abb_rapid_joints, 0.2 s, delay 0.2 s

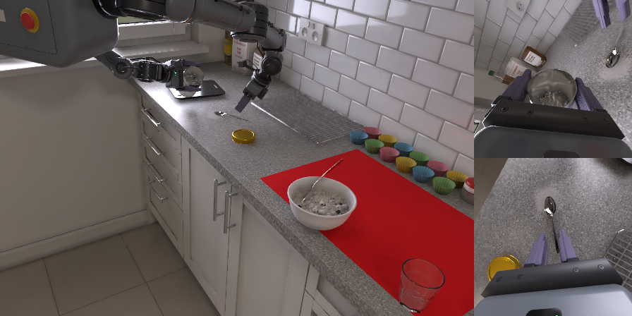R joints 72 26 -99 35 -64 34 -172, 600 -251 965, -5 50 -87, 100 9 -1, 26. L joints 62 19 -114 81 31 -32 -169, 614 -59 1036, 82 -51 -27, -44 -25 -86, 82. Torso joints 671. Base. Camera -719 -775 1581, 80 32 -51, 40 -92 5
T_ROB_R: MoveAbsJ [72.0,25.7,-98.8,35.2,-63.7,33.7,-172.3], vmax, fine, tool0;
T_ROB_R: g_MoveTo 25.7;
T_ROB_L: MoveAbsJ [62.4,18.9,-114.2,81.1,31.5,-32.3,-168.9], vmax, fine, tool0;
T_ROB_L: g_MoveTo 81.9;
Set_torso [671.3];
Set_base [0.0,0.0,0.0];

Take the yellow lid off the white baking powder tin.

T_ROB_R: MoveAbsJ [72.1,25.6,-98.9,35.1,-63.7,33.8,-172.3], vmax, fine, tool0;
T_ROB_L: MoveAbsJ [63.2,20.1,-113.2,83.3,27.9,-31.7,-159.9], vmax, fine, tool0;
T_ROB_L: g_MoveTo 73.0;
Set_base [-0.2,0.0,0.0];
